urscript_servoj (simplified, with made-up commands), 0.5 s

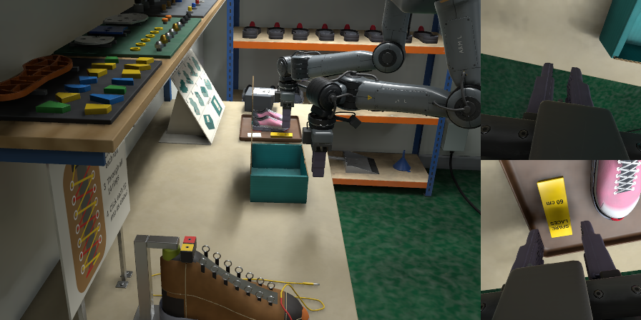R joints -3 -7 13 88 41 -81 -56, 366 -336 63, 0 0 -100, 3 -100 0, 46. L joints -22 13 -22 117 55 -93 -25, 266 228 141, 0 0 -100, 9 -100 0, 19. Torso joints 693. Base. Camera 330 1507 739, 10 -91 -41, -99 -12 1
right: servoj([-0.0593, -0.1207, 0.2356, 1.5409, 0.7133, -1.4205, -0.9810])
right: rq_move(129)
left: servoj([-0.3870, 0.2244, -0.3860, 2.0480, 0.9654, -1.6311, -0.4341])
left: rq_move(202)
set_torso([0.693])
set_base([0.000, 0.000, 0.0000])

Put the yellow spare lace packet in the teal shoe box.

right: servoj([0.0101, -0.1966, 0.3781, 1.3770, 0.6275, -1.2608, -1.0160])
set_base([0.000, 0.000, -0.0001])
